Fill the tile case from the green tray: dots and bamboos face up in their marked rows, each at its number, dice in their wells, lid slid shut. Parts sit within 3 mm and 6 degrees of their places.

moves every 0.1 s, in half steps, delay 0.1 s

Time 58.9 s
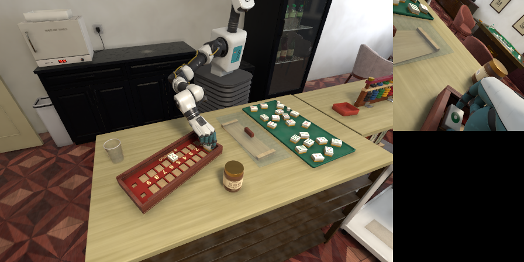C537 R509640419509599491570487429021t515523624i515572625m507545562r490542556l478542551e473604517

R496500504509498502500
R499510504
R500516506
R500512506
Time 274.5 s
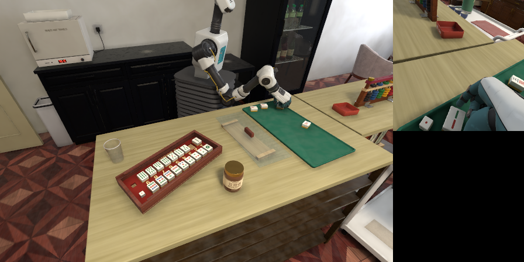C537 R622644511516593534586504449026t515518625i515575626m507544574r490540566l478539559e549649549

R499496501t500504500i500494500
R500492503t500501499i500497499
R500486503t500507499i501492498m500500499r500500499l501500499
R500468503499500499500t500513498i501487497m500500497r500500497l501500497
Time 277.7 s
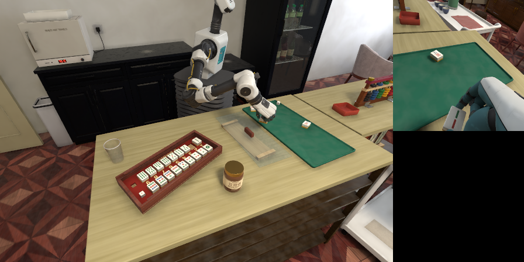C537 R579630454510592537590508458021t515521624i514570625m507545563r490543556l478542551e492615490

Rt500515497
R500496503
B500499496
B498496484
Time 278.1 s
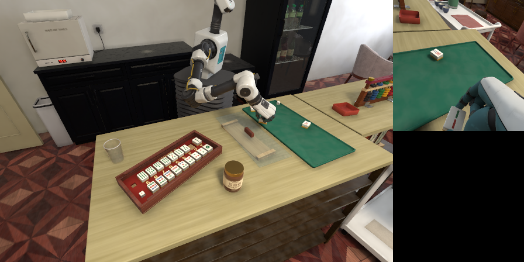C537 R579630454510592537590508457021t515521624i514570625m507545563r490543556l478542551e492615490

B496493466
B494489449
B492487438
B491485431
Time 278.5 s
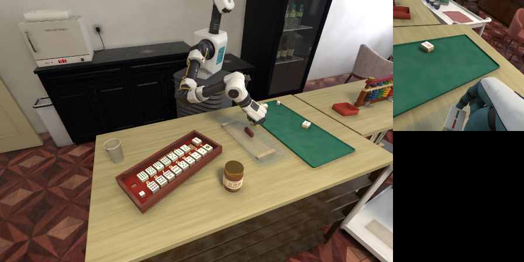C537 R563630448512592536586508450021t515521624i514570625m507545563r490543556l478542551e479615491

B491486431
B492487436
B493489447
B496492462
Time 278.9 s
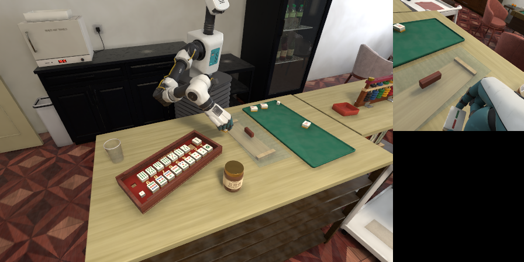C537 R521630438520592533574508433021t514521624i514570625m507545563r490543556l478542551e446615499

B498496480
hold
hold
hold
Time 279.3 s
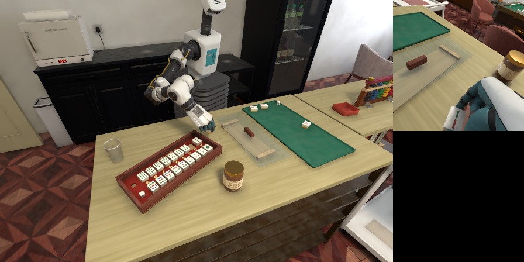C537 R511630437522592531570508429021t514521624i514570625m507545563r490543556l478542551e442615500

hold
hold
hold
hold
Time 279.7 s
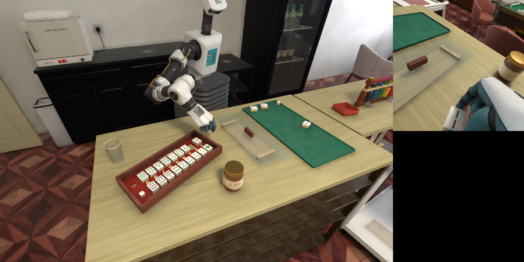C537 R511630437522592531570508429021t514521624i514570625m507545563r490543556l478542551e442615500

R481496491
R461496478
R435498462
R424502455
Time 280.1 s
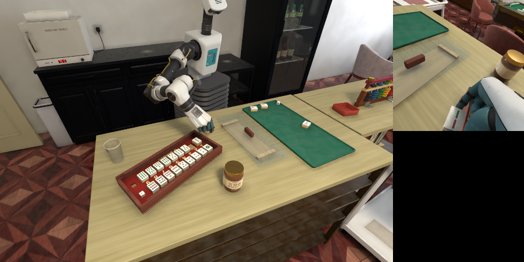C537 R506630434522592532570508429021t514521624i514570625m507545563r490543556l478542551e439612500

R423516454
R436534460
R458544475
R481544491
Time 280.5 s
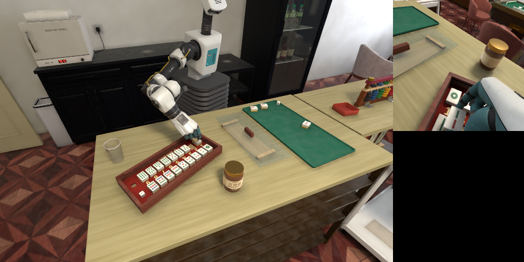C537 R492635425522592532570508429021t514521624i514570625m507545563r490543556l478542551e439610499

R494526500
hold
hold
hold
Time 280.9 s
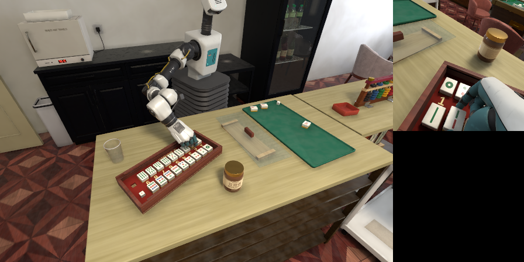C537 R491640424522592532570508429021t514521624i514570625m507545563r490543556l478542551e439611500

R500500506496498504500
R502504507495498506500
R502510507
R502510504
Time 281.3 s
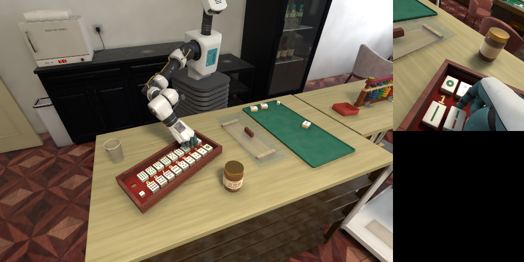C537 R491641424519594530571508430021t514521624i514570625m507545563r490543556l478542551e439611500

R500508503499500501500
hold
hold
hold
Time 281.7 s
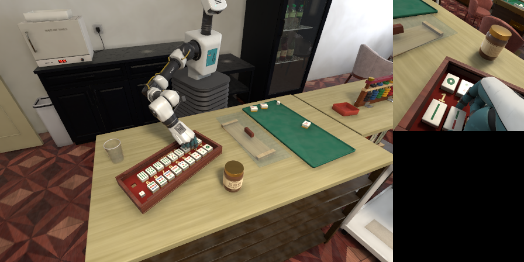C537 R491643424518594529571508430022t514521624i514569625m507545563r490543556l478542551e439612501

Rt500512498i502490498
R500494503t500504499i501496499
R500490503t500499500i500501500
R501488501t500497500i499503500
R501482501t500496500i499505500
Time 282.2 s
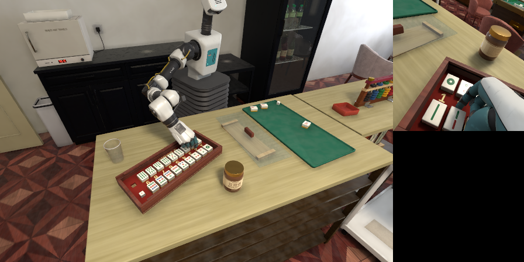C537 R491643424518594529571508430024t514519625i515571625m507545563r490543556l478542551e438612501

R503476503i500504500
R506460505t500499500m500499503r500498502l500499502
R515450508499496499500i501501500m500499506r500499504l500499503
R542450516496486499500t501501500i501501500r501497505l501497504
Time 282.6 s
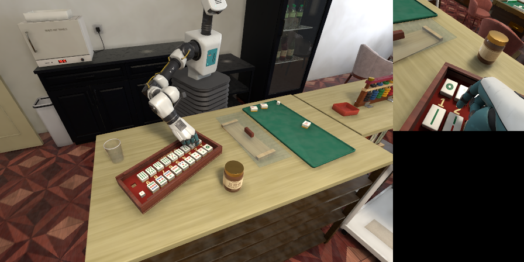C537 R492636424518594529571508430029t514516624i515575625m507544566r490541558l478541553e439610499

R576458526493478499500m499500506r500499506l501499505
R602474534491472498500m499500506
R613486536491470498500r500501503l500501503
R615494537491468498500r500500502l500500502
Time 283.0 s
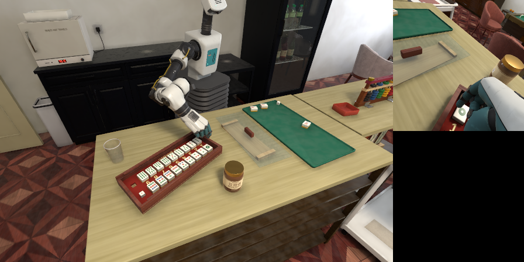C537 R507631429515595527581504441028t515517624i515576625m506544573r490540564l478539557e448614497

R615494537490468499500r500500502
R615496537490468499500
R616496539491468498500l501500501
R615496537491468498500
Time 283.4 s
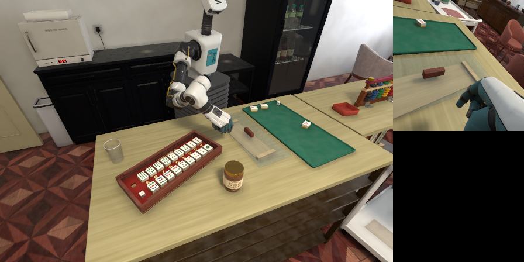C537 R532631436510597524593499463029t515517624i515576625m506544574r490541566l478539559e475623495

R616496539491468498500
R615496540490470499500
R613496546490470499500
R608496550491470498500
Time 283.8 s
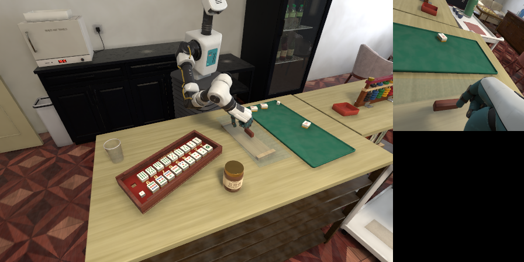C537 R555631444506598520599497483028t515517624i515576625m506544574r490541566l479539560e498624498

R606496556491468498500
R603496562491468498500
R601496568490468499500
R600496572490468499500
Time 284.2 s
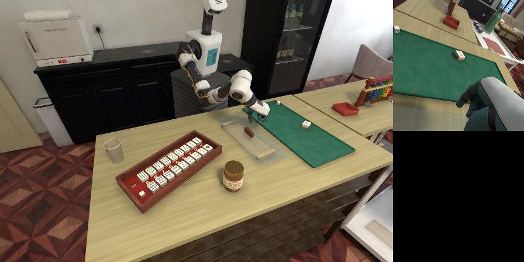C537 R573631453504599516600495503028t515517624i515576625m506544574r490541566l479539560e512623502

R598496573490468496500
R595496573490470496500
R595496573491470498500
R595496573491468498500
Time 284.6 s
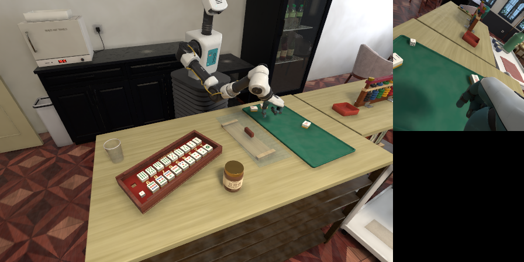C537 R592631467503599510597495524028t515517624i515576625m506544574r490541566l479539560e528620511

R595496573491468498500
R595496573490470499500
R589496568490472499500
R578496560491476498500
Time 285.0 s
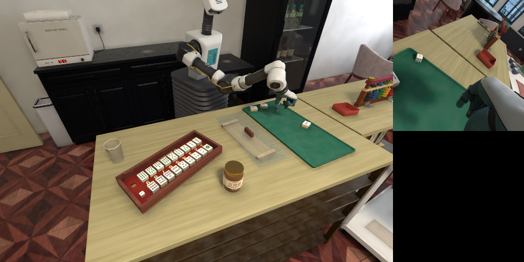C537 R611631481502600505589496545028t515517624i515576625m506544574r490541566l479539560e541612520

R562496548494484497500
R534496528497492497500
R513496512
hold
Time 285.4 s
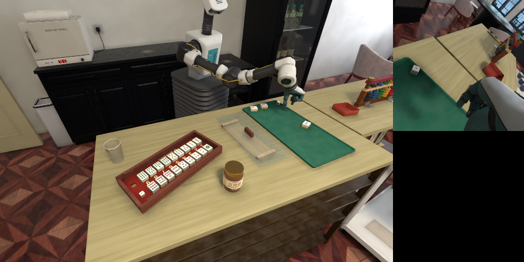C537 R622631489503600502584497554028t515517624i515576625m506544574r490541566l479539560e548604525

hold
hold
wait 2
R497498503
hold
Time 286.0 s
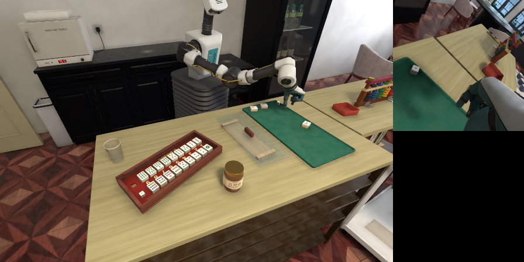C537 R622631488503600502584496554028t515517624i515576625m506544574r490541566l479539560e547605525

hold
hold
B499498504
B494490516
B488479534
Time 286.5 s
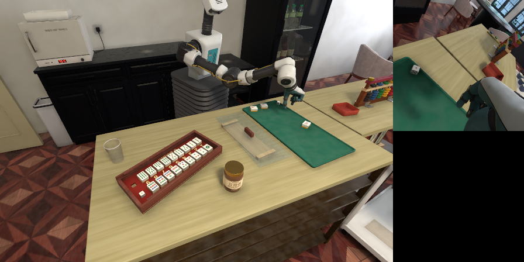C537 R622631489503600502584496554028t515517624i515576625m506544574r490541566l479539560e547605525

R494494503500500500500 B483469551
B480462562
B478458568
B478457568
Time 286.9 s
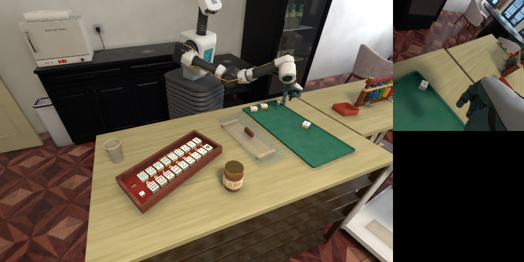C537 R624631505503600502575497566028t515517624i515576625m506544574r490541566l479539560e544605529

B480460564
B483468553
B488478537
B494489519
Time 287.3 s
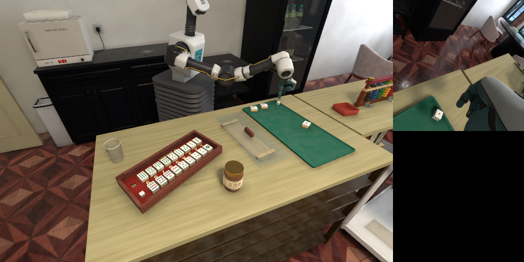C537 R622631521502600503563496578028t515517624i515576625m506544574r490541566l479539560e540604532

hold
hold
hold
hold
